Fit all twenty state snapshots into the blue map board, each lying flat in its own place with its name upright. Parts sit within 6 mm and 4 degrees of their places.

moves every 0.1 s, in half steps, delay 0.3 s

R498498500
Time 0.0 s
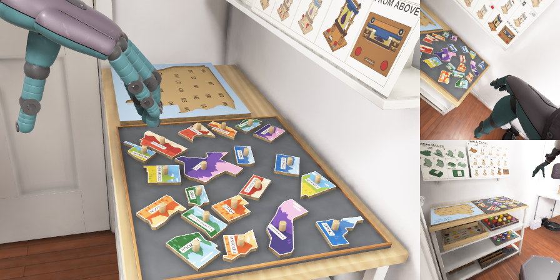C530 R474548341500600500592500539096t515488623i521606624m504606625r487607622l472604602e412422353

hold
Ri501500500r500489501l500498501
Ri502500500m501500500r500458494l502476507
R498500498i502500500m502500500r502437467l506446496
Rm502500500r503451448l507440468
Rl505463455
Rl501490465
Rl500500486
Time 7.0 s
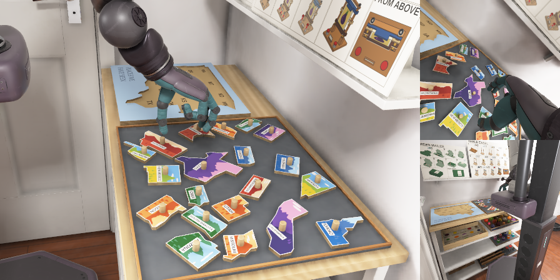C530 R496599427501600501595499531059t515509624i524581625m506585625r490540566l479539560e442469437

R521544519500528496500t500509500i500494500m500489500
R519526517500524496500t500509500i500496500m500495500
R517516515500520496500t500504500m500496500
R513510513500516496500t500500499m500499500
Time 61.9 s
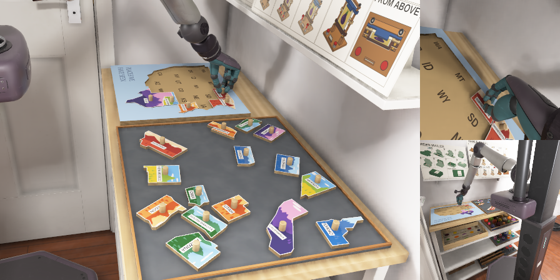C530 R518621541505600503580494560004t516537624i524554625m507557625r490543556l478542551e451502489

R500498498t499500500i500499500m500500501
Rt500498500i500502500m500502500
R500496498t500496500i500504500m500504500
R498488498t500494500i501510500m500507500r500499502l500499501
R498480496t500494500i500509500r500500504l501498505
R498472494t500497500i500505500r500499503l501498505
R501470486r500498506l501498504
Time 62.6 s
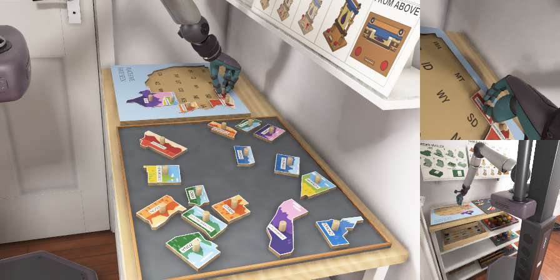C530 R518621541505600503580494559013t515532624i524559625m507561625r490543556l478541551e451501489

R505476470500502500500r500498505l500500504
R507484448r500499505
R512490421r500500502l500500503
R515494401500502500500r500500502
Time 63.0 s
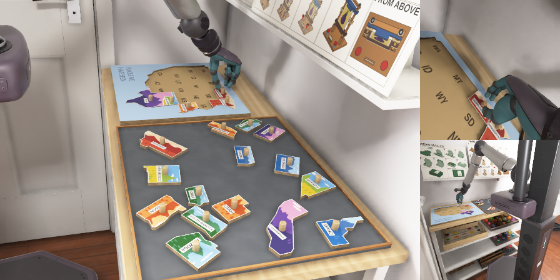C530 R518617540505600503580494559020t515529624i524565625m507565625r490541562l479539556e450499488

R518496383500504500500r500500501
R518498371e534480412
R519498365500504500500
R519498363
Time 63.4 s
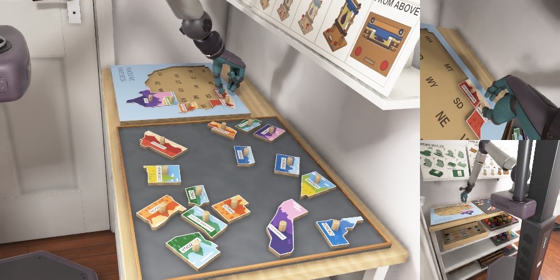C530 R521615524505600503581494558020t515529624i524564625m507565625r490540566l479539560e454493476

R519500363500504502500
R519498365
R519498365500504500500
R519498363500504500500
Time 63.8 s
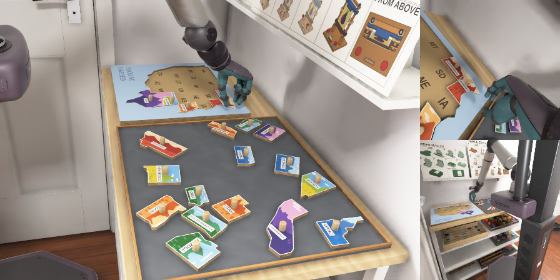C530 R524615500505600502582494556020t515529624i524564625m507565625r490540566l479539560e460490458

R519498365
R519500365502504500500
R519500365502504500500
R519500365
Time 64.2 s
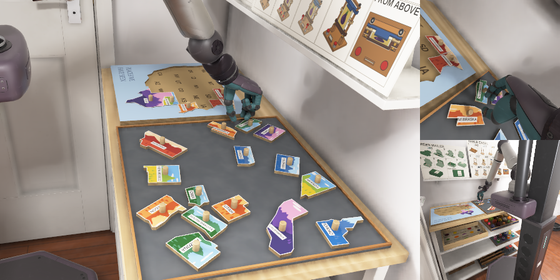C530 R528615477505600502584495555020t515529624i524564625m507565625r490540566l479539560e462491434

R521498365500504500500
R521498363500504500500
R521498363500504500500
R519498363500504500500
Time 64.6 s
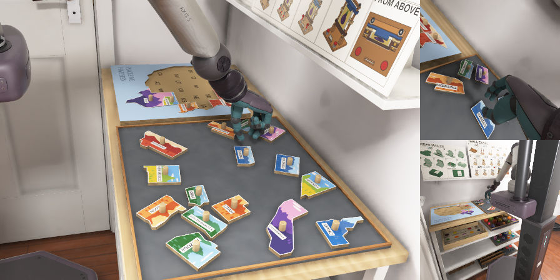C530 R532615453505600502585495553020t515529624i524564625m507565625r490540566l479539560e459498404

R519496363500504500500
R517498367500504500500
R518498373500504500500e440586425
R516498383500504500500
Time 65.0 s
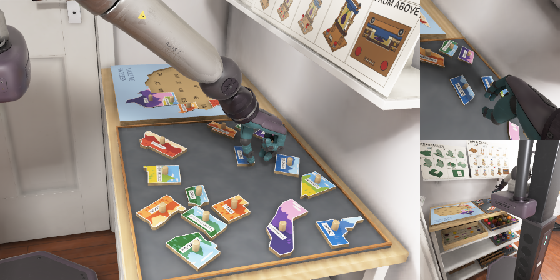C530 R536615429505600502586495551020t515529624i524564625m507565625r490540566l479539560e447514378

R515498393
R511498405500502500500
R510500417500502500500
R509500429500502500500
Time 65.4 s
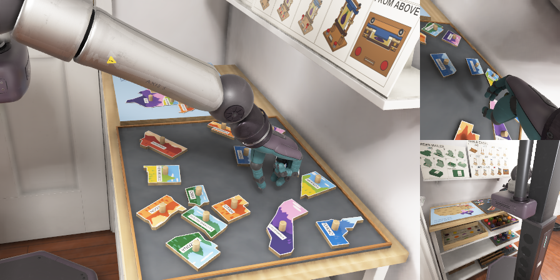C530 R539615408505600502587495549020t515529624i524564625m507565625r490540566l479539560e438527367

R507502440
R506504452500502500500
R504508466
R503508476
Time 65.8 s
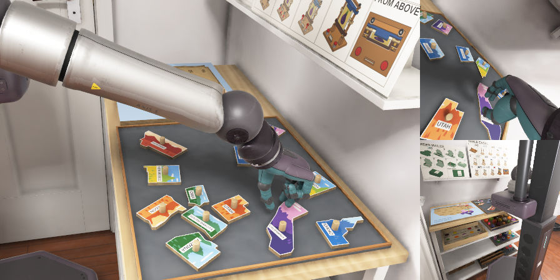C530 R541615394504600502588495548020t515529624i524564625m507565625r490540566l479539560e434534364

R501506486
hold
hold
hold
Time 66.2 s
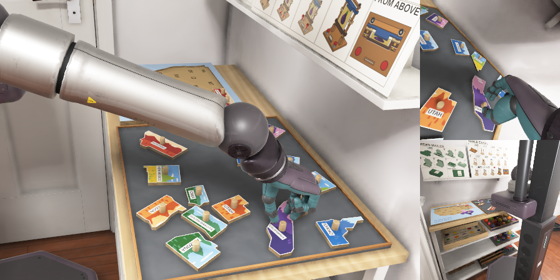C530 R542617389504600502588495548020t515529624i524564625m507565625r490540566l479539560e434537364

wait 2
R498508502t500504500i500495500m500495500
R496518502
R496522502i500495500m500494500
R498518500t500503500i500494500m500494500
R498510500t500503501i500495500m500494500
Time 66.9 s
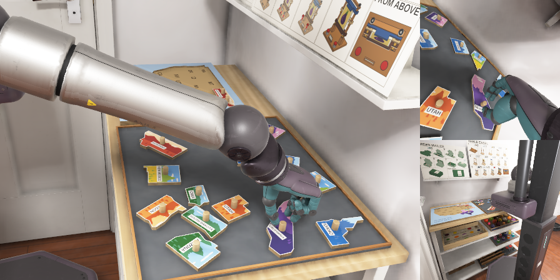C530 R542618389504600502588495548016t515531624i524562626m507562626r490540566l479539560e434538364

Rt500503501i500494500m500494500
Rt499500500i499497500m500499500
R498500502t500505498i499497499m499498499r500500499l500500499
Rt501510496i499496498m499497497r500500497l501500497
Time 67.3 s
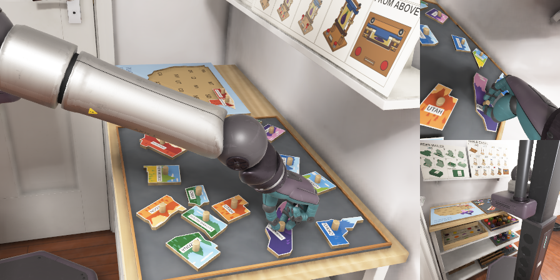C530 R542621389504600502588495547007t515534625i524556626m507555626r490540566l479539560e435539364

R498498502t501511496i499496498m499496497
R498486500t501511497i499495498m500495498r500500497l501501497e494502496
R498474502i498494498r500500497l501501497
R496462504r500500497
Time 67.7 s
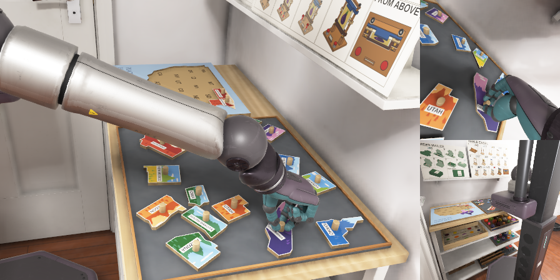C530 R542621389504600502588495548004t515535624i524555626m506554625r490540564l479539558e435539364

R493460512r500500497l500500498
R485466527500502500500
R480476545r500501497l500500498
R469486572500504500500
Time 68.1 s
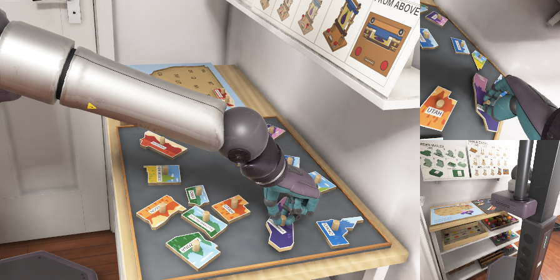C530 R542617389504600502588495548003t515536624i524555626m506554625r490540561l479540555e434538364

R462492592500504500500
R455496612500506500500r499501498l500501499
R450498623500506500500
R446500629500506500500
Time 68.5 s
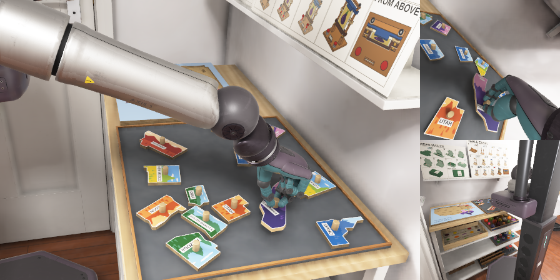C530 R538614398504600502589495546003t515536624i524555626m506554625r490541558l479540552e433530364

R444500631500506500500r500502499l500501499
R444500631
R446498629500506500500
R448496625500508500500
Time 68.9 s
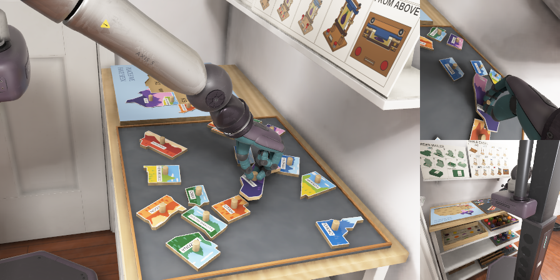C530 R529614422504600502590495543003t515536624i524555626m506554625r490542556l478541551e443504379

R450494623500508500500
R450494623500508498500
R448496625
R448498627500506500500
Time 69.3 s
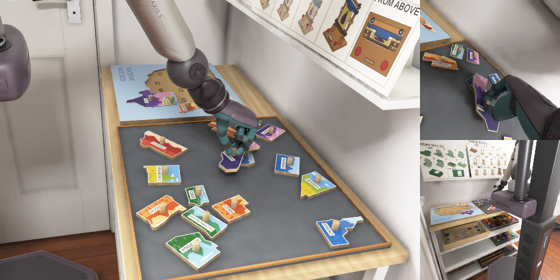C530 R520614445504600502592495539003t515536624i524555626m506554625r490543556l478541551e455485417

R448500627498506500500
R448500627498506500500
R446500629500506500500
R446500627500506500500
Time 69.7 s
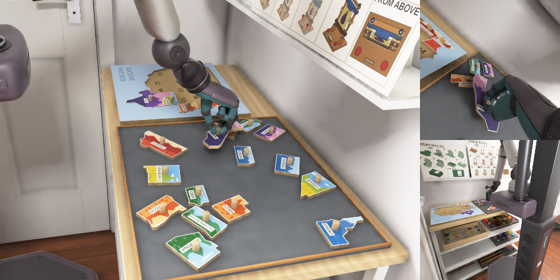C530 R511614467505600502593495535003t515536624i524555626m506554625r490543556l478541551e455481445

R448498627500506500500
R448498627500506500500
R446500629500506500500
R446500627500506500500
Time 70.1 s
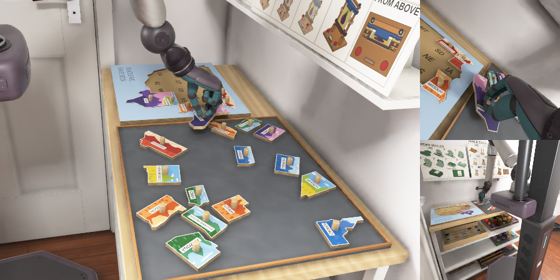C530 R503614486505600502595495532003t515536624i524555626m506554625r490543556l478541551e450480464

R446500627500506500500
R448498627500506500500
R448500627500506500500
R448498627500506500500
